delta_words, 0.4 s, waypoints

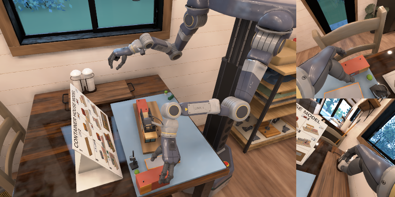R -190 541 1017, -43 90 -11, -88 -44 -17, 18, tips 15 30 125, 24 64 126, 6 63 126, -10 40 66, -21 39 59. L 45 682 438, -37 92 -13, -35 0 94, 87, tips 15 4 125, 24 -98 126, 6 -98 125, -10 -41 66, -21 -39 59. Base. Camera 787, 1 61 80, 100 -1 0

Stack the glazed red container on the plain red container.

R right 0 tipaway 0 close 1t500499500m500501500r500500500l500500500 L left 4 down 11 near 2 tipaway 0 close 1t500499500m500500501r500500500l501500499 B500500500
